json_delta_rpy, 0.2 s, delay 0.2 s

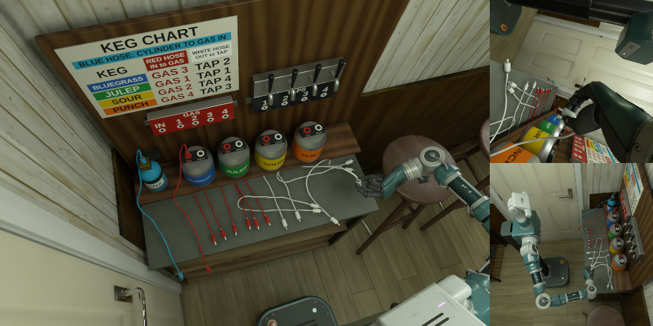R 468 -259 1016, 56 68 -47, -78 62 -4, 10, tips 14 33 124, 23 58 125, 6 58 125, -10 43 56, -22 42 51. Base. Camera 188 232 2057, 41 -12 -91, -29 -96 0

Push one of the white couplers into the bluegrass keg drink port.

{"arm": {"position": {"x": 1.8, "y": -0.9, "z": 34.0}, "rotation": {"roll": 0.3, "pitch": -1.3, "yaw": 0.6}, "grip": 0.00}}
